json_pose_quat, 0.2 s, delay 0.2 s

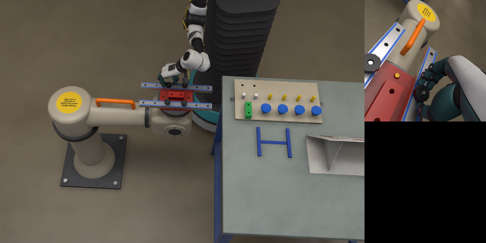R 388 -432 910, 0 0 -100, -22 -98 0, 27, tips 11 27 124, 26 68 126, 6 70 125, -10 43 56, -22 41 51. Base. Camera 1456 -540 2524, -47 8 -88, 13 99 2
{"arm": {"position": [0.388, -0.432, 0.910], "rotation": [0.000, 0.994, -0.111, 0.001], "gripper": 0.027, "thumb": [0.011, 0.027, 0.124], "index": [0.026, 0.068, 0.126], "middle": [0.006, 0.070, 0.125], "ring": [-0.010, 0.043, 0.056], "little": [-0.022, 0.041, 0.051]}, "base": [0.000, 0.000, 0.000]}

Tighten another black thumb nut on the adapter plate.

{"arm": {"position": [0.387, -0.432, 0.928], "rotation": [-0.001, 0.996, -0.089, 0.001], "gripper": 0.036, "thumb": [0.014, 0.021, 0.124], "index": [0.024, 0.073, 0.125], "middle": [0.007, 0.072, 0.125], "ring": [-0.010, 0.041, 0.063], "little": [-0.022, 0.040, 0.056]}}
